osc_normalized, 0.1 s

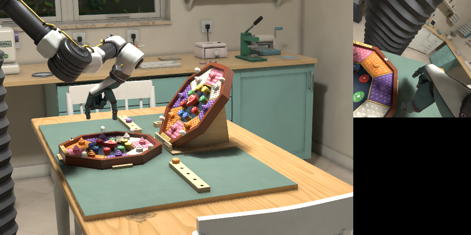R 317 -364 877, 0 0 -100, -19 98 0, 51, tips 15 2 125, 15 93 126, 6 43 74, -10 40 66, -22 40 59. Base. Camera -1392 -1274 1331, 91 34 -24, 35 -94 -2

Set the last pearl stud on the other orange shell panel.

[0.113, 0.057, -0.001, -0.004, -0.003, -0.016, 0.20, 0.000, 0.030, 0.001, 0.000, -0.033, 0.002, 0.000, 0.000, 0.000, 0.000, 0.000, 0.000, 0.000, 0.000, 0.000, 0.000, 0.000, 0.000]
